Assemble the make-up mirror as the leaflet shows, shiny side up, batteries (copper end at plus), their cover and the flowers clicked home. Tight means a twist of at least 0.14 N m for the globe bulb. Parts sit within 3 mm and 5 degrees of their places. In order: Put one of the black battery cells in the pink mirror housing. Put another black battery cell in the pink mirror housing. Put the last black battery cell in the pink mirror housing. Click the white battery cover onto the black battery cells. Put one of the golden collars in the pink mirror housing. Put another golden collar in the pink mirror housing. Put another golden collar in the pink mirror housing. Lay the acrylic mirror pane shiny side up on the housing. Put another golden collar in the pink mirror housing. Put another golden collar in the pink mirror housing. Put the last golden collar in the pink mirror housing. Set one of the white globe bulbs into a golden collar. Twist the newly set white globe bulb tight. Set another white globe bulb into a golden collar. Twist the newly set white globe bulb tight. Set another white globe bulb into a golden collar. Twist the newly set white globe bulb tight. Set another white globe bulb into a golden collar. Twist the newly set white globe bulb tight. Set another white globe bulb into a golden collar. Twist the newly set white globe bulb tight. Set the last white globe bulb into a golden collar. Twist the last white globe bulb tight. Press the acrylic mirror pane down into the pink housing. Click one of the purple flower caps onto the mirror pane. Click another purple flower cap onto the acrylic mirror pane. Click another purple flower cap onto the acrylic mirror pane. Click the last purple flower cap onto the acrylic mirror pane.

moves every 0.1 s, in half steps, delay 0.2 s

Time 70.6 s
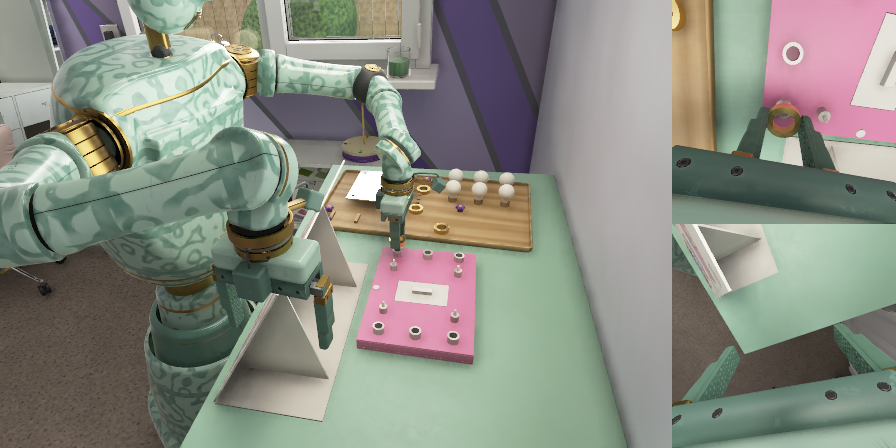C532 R477606360500600500593500464110e404561356 L524659479500600500466500406035e515590550

L502520498509500530500
L502522498508500528500
L500516500505500517500
L495508503
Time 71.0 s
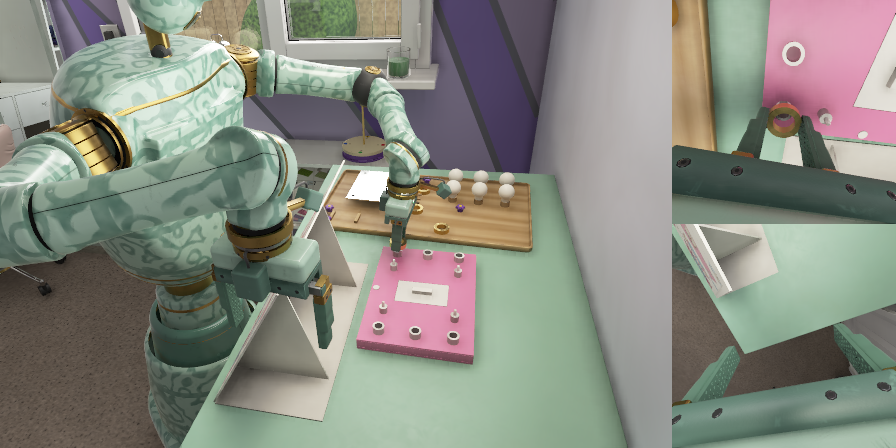C532 R477606360500600500593500464110e404561356 L524661479490599504466500406035e515591546

L493504503
L496506501499500494500
L498508502496500489500
L500510502493500481500
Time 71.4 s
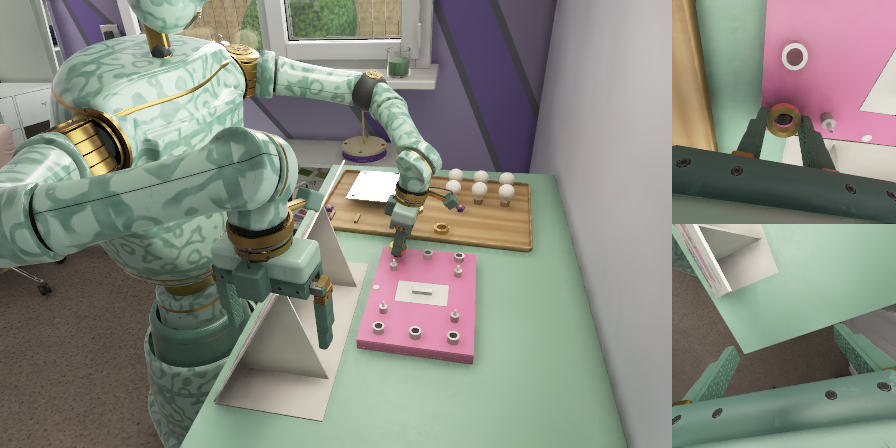C532 R477606360500600500593500464110e404561356 L524664479482598506466500406035e515592544

L500512500492500476500
L500512500493500481500
L500512500496500489500
hold
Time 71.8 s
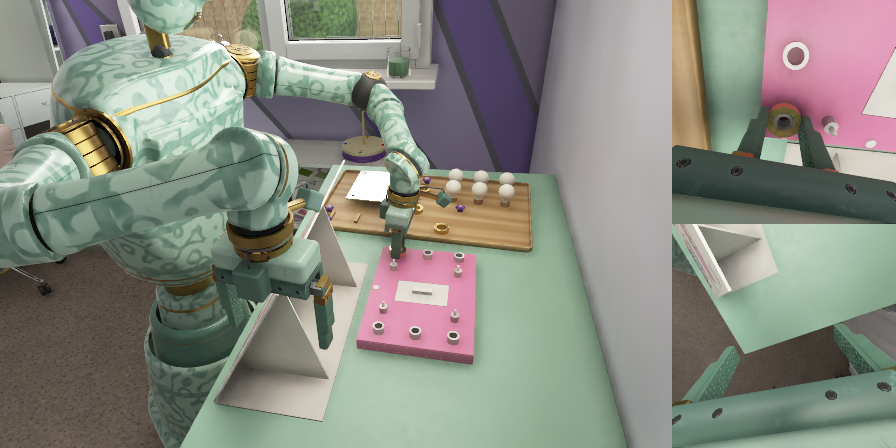C532 R477606360500600500593500464110e404561356 L524666479494600502466500406035e515594548

L500504500500500498500
hold
hold
L500502500498500500513
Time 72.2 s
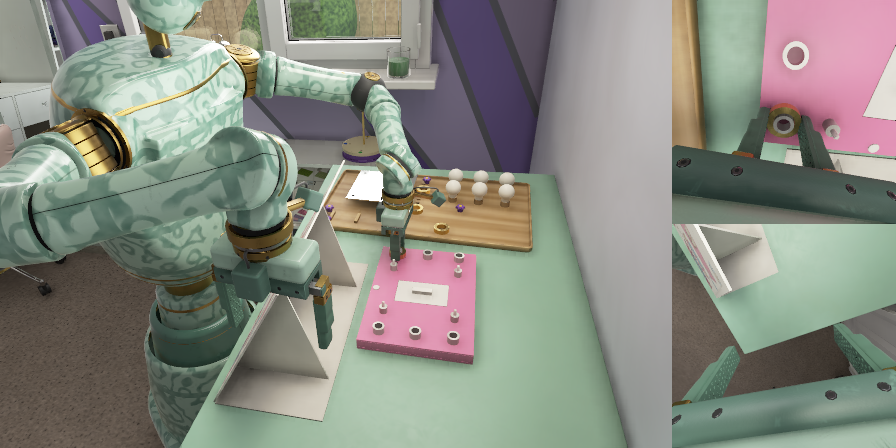C532 R477606360500600500593500464110e404561356 L524667479500600500466500406035e514594549

L500496502
L500474502
L501452506500502500500
L509444530500510500500
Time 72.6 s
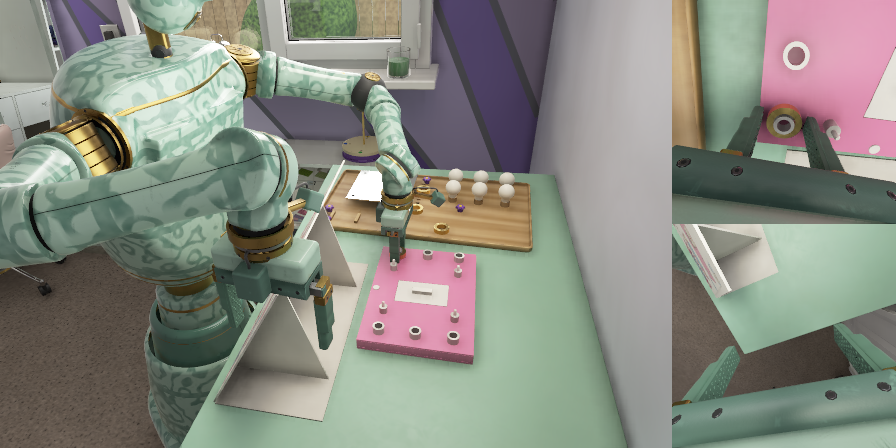C532 R477606360500600500593500464110e404561356 L524667479500600500466500406048e514594549

L516446559500518500505
L524460585500524500500
L530476600500530500500
L533490605502532500500
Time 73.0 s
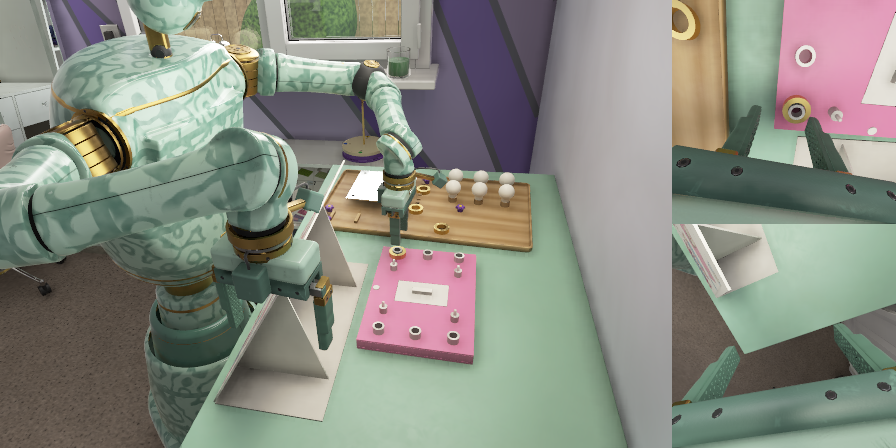C532 R477606360500600500593500464110e404561356 L526657485501600500460500408053e515588556

L535496607502532500500
L535500607500532500500
L533504607500532500500
L533514605500528498500
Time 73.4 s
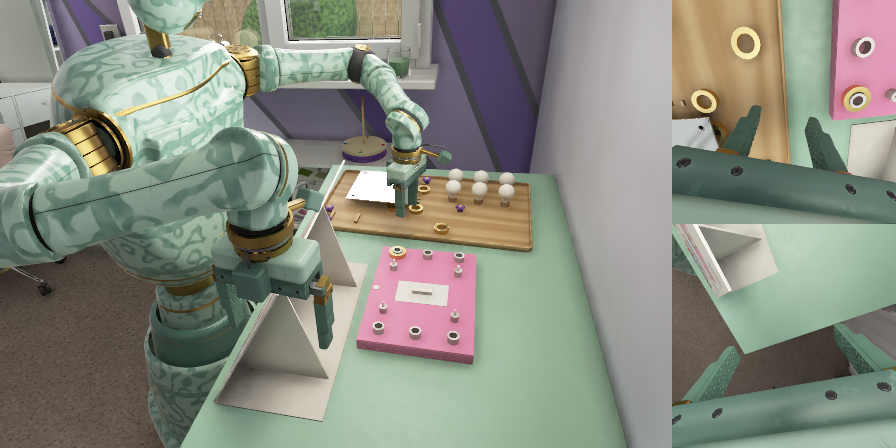C532 R477606360500600500593500464110e404561356 L533654507500600500441500420053e510583574

L531524596500524498500
L523532569502514498500
L512536538
L504524515
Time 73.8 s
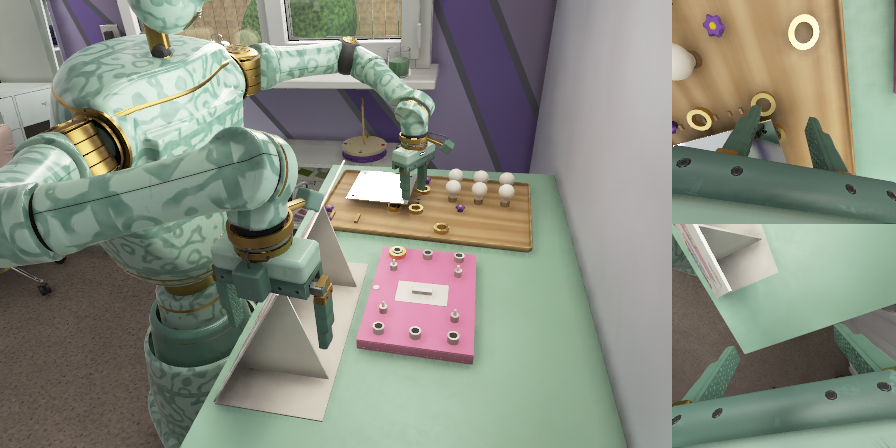C532 R477606360500600500593500464110e404561356 L540656528500600499425499433053e502581588

L501508504500500500500
hold
hold
hold
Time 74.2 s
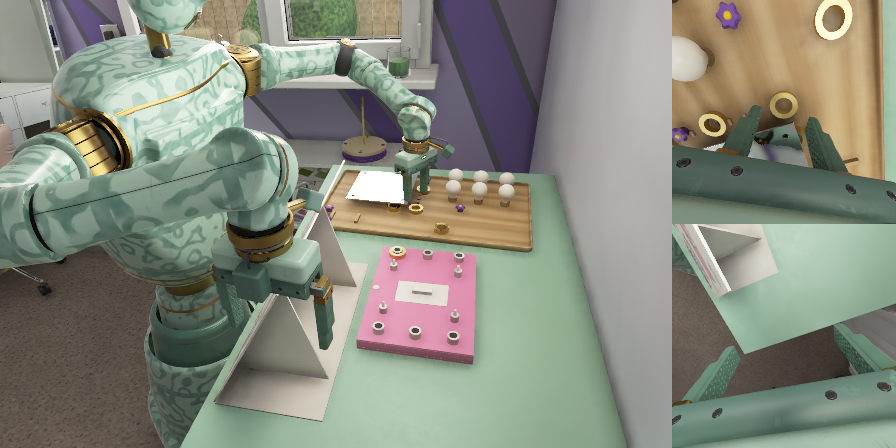C532 R477606360500600500593500464110e404561356 L542662533500600500424500435053e501583589

hold
L498498498
hold
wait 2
L500516500
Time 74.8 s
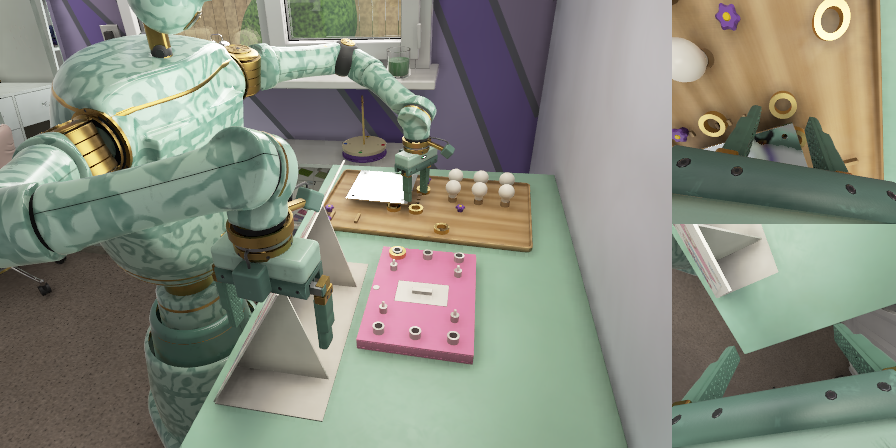C532 R477606360500600500593500464110e404561356 L542661533500600500424500435053e501583589

L500532498
L500540500
L500540502
L498532500
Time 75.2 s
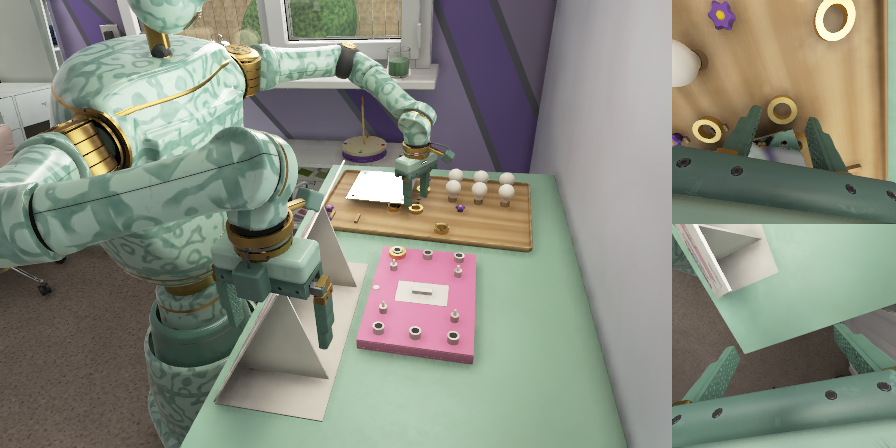C532 R477606360500600500593500464110e404561356 L542665533500600500424500435053e502584588

L500522500
L500510500
hold
hold
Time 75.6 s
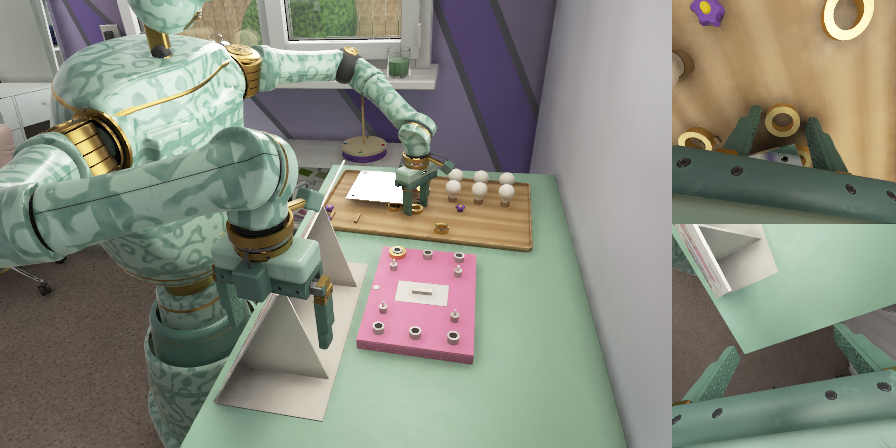C532 R477606360500600500593500464110e404561356 L542672533500600500424500435053e502587587

L500500502500500500460
L500500502500500500460
L498500500500500500460
L498498500500500500490
L500498500500500500490
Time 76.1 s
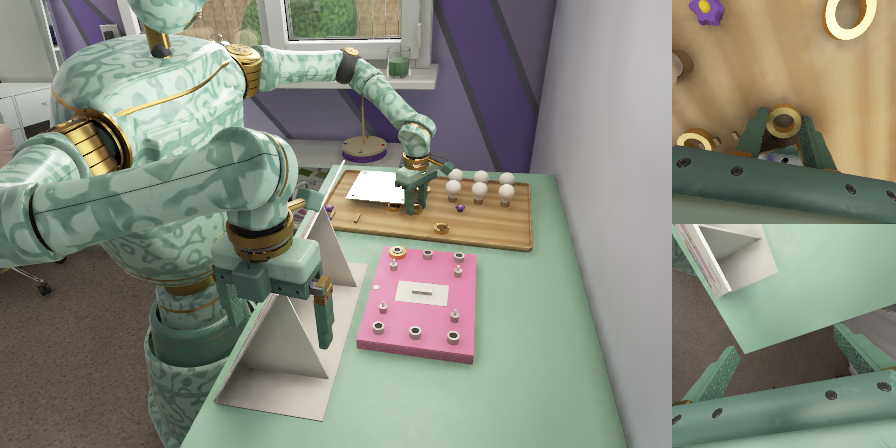C532 R477606360500600500593500464110e404561356 L542672533500600500424500435036e502588587

L500498500500500500490
hold
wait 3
L500480500
L502460498
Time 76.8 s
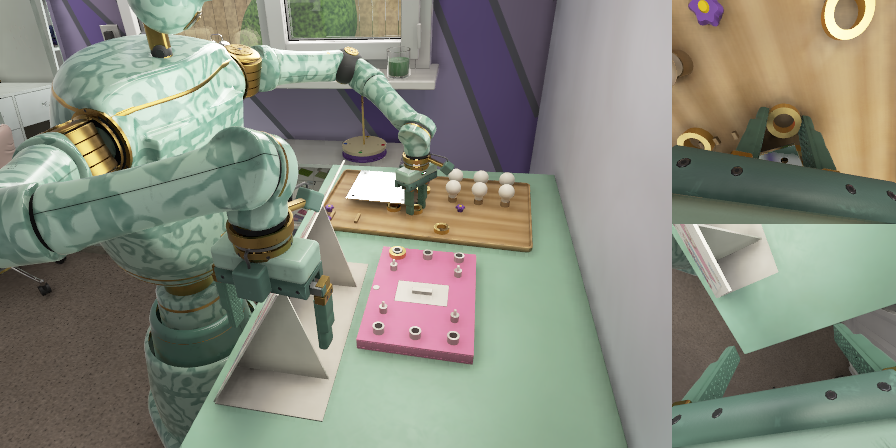C532 R477606360500600500593500464110e404561356 L542672533500600500424500435036e502588587

L501438494
L498426486e504466503
L496432461
L497448433
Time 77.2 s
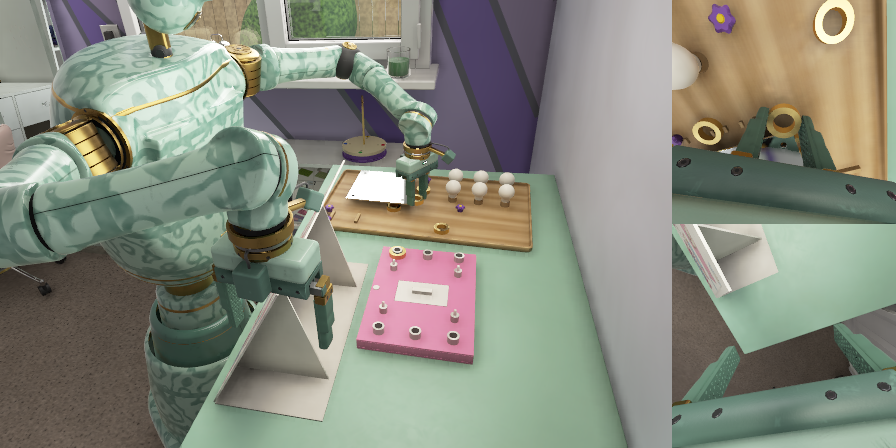C532 R477606360500600500593500464110e404561356 L542665532500600500424500435036e502585588

L497468408
L495482394
L496492390
L496496390
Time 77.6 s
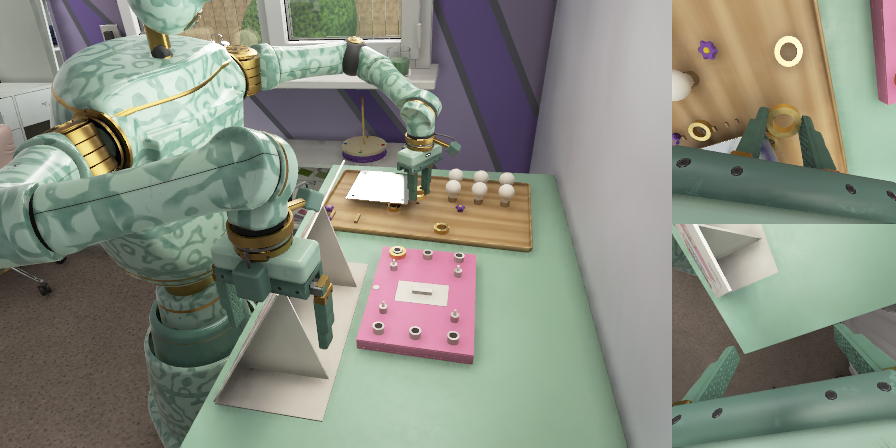C532 R477606360500600500593500464110e404561356 L542653517500600501424500435036e507580581

L496500390
L494502392498500500500
L495510394
L496520402
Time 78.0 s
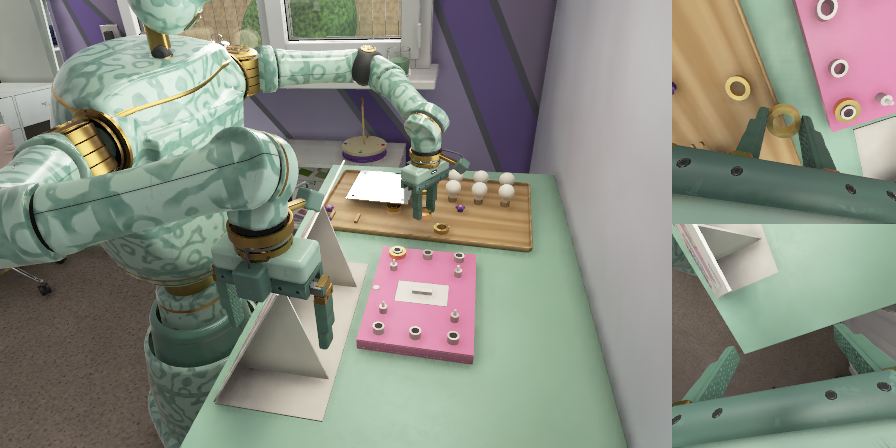C532 R477606360500600500593500464110e405561356 L541653493500600501424500435036e514582562

L496528428
L499530459
L500520486
hold
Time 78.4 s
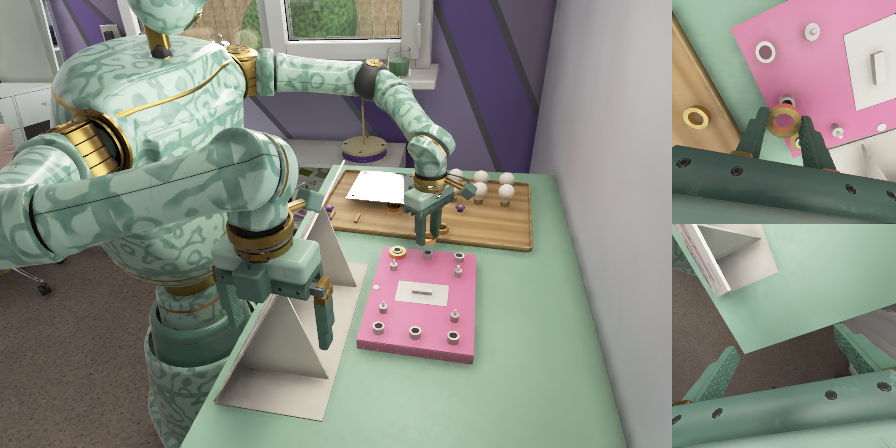C532 R477606360500600500593500464110e404561356 L540657475500600500424500435036e517585543

hold
hold
hold
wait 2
L500498502
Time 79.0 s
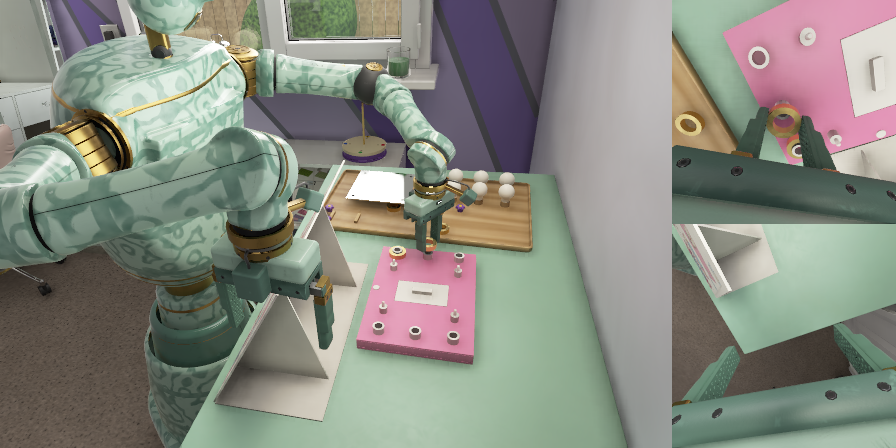C532 R477606360500600500593500464110e404561356 L540659474500600500424500435036e516587541

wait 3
L502512500513500510500
L502522498523500520500
L501522496521500520500
L500514498514500512500
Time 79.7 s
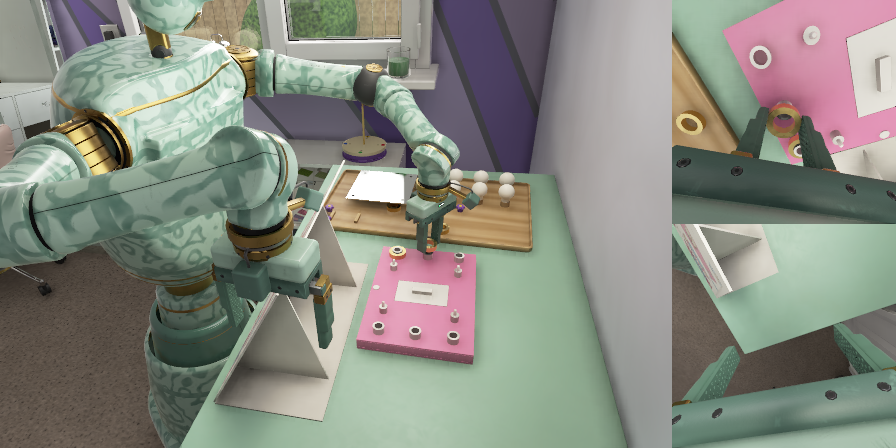C532 R477606361500600500593500464110e404561356 L541661475495600506424500435036e516587539

L497508504
L495502505
L497504506495500495500
L500506502491500492500
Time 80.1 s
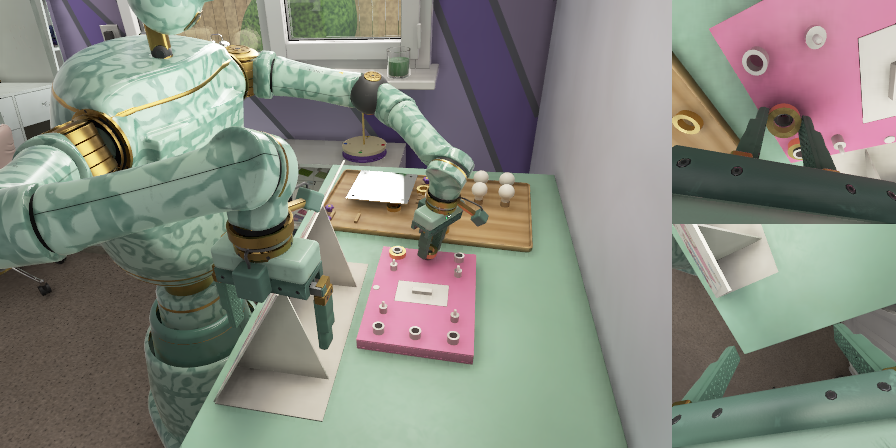C532 R477606360500600500593500464110e405561356 L541664474487598515424500435036e515588528

L500510500486500488500
L500512500483500483500
L500512502484500485500
L500510500489500492500
